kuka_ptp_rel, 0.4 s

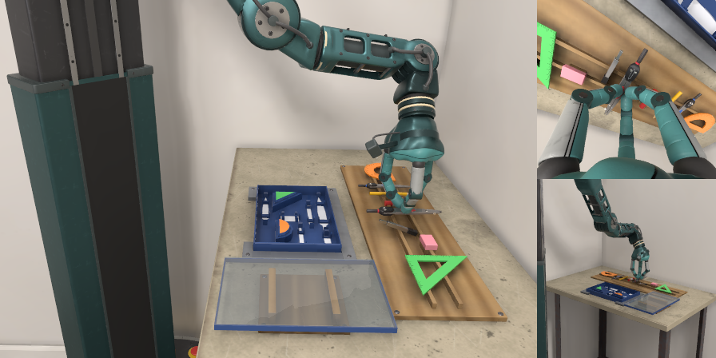R joints -50 29 53 -37 -89 -78, 408 297 48, -2 3 -100, -66 75 3, 3, tips 0 -16 152, 6 3 152, -6 4 152. Torso joints 811. Base. Camera 722 -432 427, -60 69 -41, 75 66 2

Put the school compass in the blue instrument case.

PTP_REL {A1 -1.25, A2 -8.26, A3 15.55, A4 -0.50, A5 1.15, A6 -11.06}
GRIP(0.0)
